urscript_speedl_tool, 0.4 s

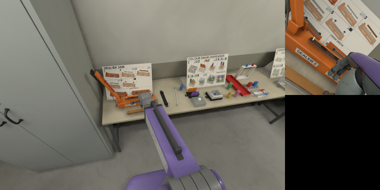R -9 770 614, 0 100 1, -14 -1 99, 33, tips 15 23 122, 24 71 123, 6 71 123, -9 31 76, -18 31 67. Base. Head -10 47. Camera 867, 0 73 68, 100 0 0

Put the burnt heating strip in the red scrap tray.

speedl(in_tool([0.004, 0.158, -0.049, 0.00, 0.00, -0.06]), a=5)
rq_move(165)
set_thumb([0.000, 0.000, 0.000])
set_index([0.000, 0.000, 0.000])
set_middle([0.000, 0.000, 0.000])
set_ring([0.000, 0.000, 0.002])
set_little([-0.001, 0.002, 0.003])
set_base([0.000, 0.000, 0.000])
set_head([0.00, 0.00])
